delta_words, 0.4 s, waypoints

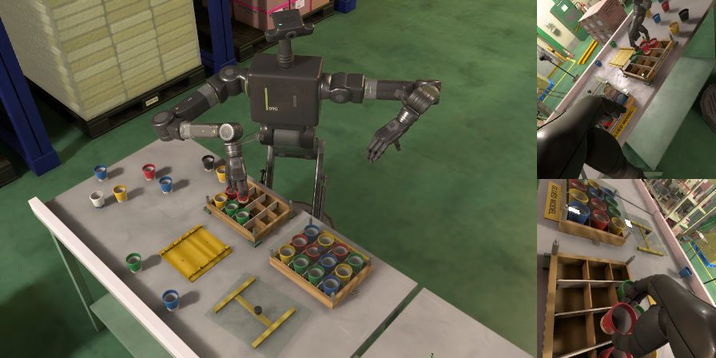R -147 1312 1421, 1 100 1, 14 1 -99, 40, tips 14 19 125, 23 74 125, 6 74 125, -10 41 60, -21 41 54. L 359 1148 1414, 0 100 0, 94 0 33, 96, tips 15 12 123, 21 -106 124, 4 -106 125, -13 -107 122, -28 -104 102. Base. Camera 2265, -3 66 75, 100 4 0

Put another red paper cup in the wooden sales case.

R down 32 tipaway 0 close 15t501504500i501499500m500498499r500500501l500500500 L right 0 B500500500
